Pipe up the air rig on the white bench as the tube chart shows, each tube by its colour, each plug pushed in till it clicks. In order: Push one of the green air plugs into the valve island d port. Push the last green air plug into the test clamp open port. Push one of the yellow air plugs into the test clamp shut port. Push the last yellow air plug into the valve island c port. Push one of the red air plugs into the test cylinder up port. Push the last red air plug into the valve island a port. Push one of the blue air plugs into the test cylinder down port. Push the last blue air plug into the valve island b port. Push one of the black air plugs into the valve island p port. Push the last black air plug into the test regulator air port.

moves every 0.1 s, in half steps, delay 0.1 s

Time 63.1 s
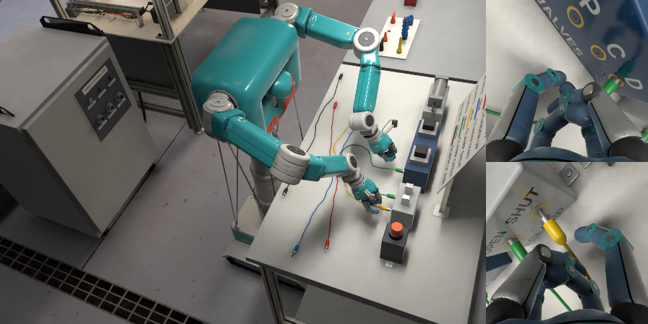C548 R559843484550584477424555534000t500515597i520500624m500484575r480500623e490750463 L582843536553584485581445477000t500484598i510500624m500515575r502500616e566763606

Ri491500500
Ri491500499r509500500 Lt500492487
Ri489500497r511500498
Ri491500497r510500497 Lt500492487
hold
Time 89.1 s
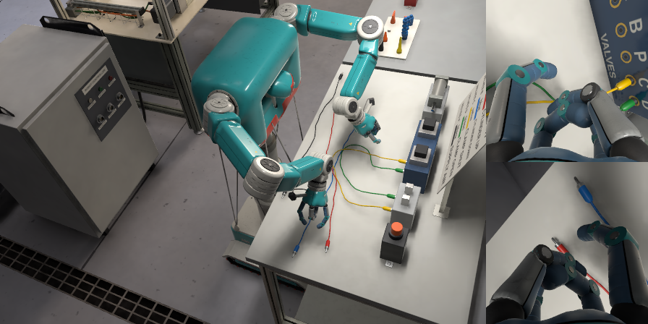C548 R499833465479584450533554577000t500516598i523500623m500484574r477500623e469746449 L568833560554584508583445513000t500484597i523500623m500515574r477500623e570756614

R455500490500512500500 L465496554500464500500
R457506489500510500500 L462498555500464500500
R457510489500508500500 L462500555500464500500e501512509
R461512490500508500500 L464502556499464502500e501492502
R467514492500508500500 L464502556500464500500e503488503
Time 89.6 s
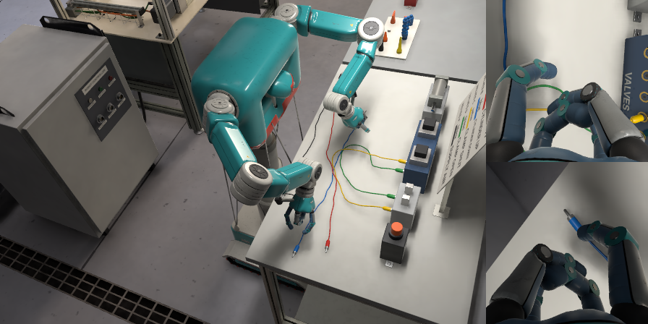C548 R487835462474584452540554574000t500516598i523500623m500484574r477500623e461747445 L558833576548584525574445540000t500484598i523500623m500516574r477500623e571759616

R471516493500508500500 L465506554500462500500e502490501
R476514495500506500500 L464510556501462502500e501500504
R482514497500504500500 L465514554500464500500e504512514
R486516498 L467522553500466500500
R490514499500502500500 L471528548500470500500
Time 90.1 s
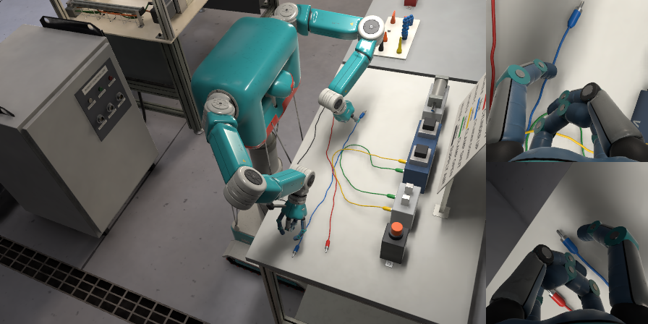C548 R481841460471584454544554571000t500516598i523500623m500484574r477500623e458750444 L548837591537584540556446562000t500484597i523500623m500515574r477500623e571761619

R492510500 L476528537500476500500
R494506500 L482522526500482500500
R496504499 L488514517499488502500
R498500499 L493506508
L497500503
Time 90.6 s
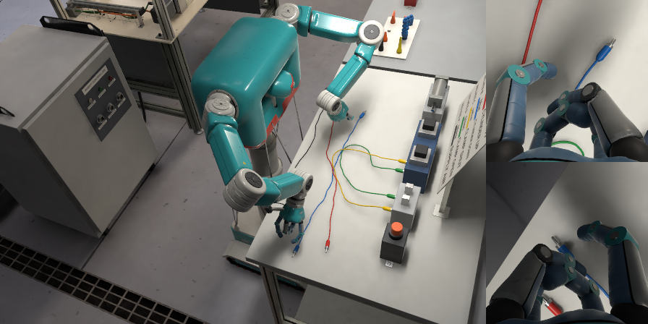C548 R479844460471584454545554571000t500516598i523500623m500484574r477500623e457751444 L543843599529584546545446571000t500484598i523500623m500516574r477500623e572766622

hold
hold
B500500504
B500500517
B500500536
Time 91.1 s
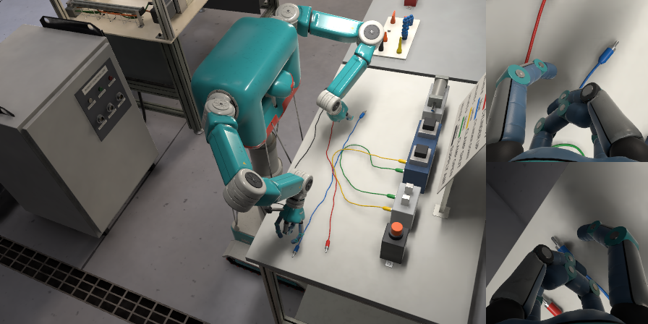C548 R480843460471584454544554571000t500516598i523500623m500484574r477500623e460751444 L543844599528584546544446571000t500484597i523500623m500515574r477500623e571766624

B500501551
R501498502 L499498502 B500502560
R504498501 L501498502 B500504564
B500506561
B500508549
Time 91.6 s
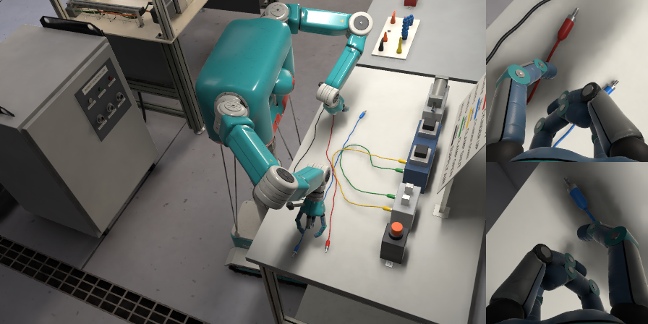C548 R505843465481584449529554579000t500516598i523500623m500484574r477500623e489751446 L538844614519584551529446579000t500484598i523500623m500516574r477500623e560766645

B500510534
B500512517
R496498499
R492496498 L497496497
hold
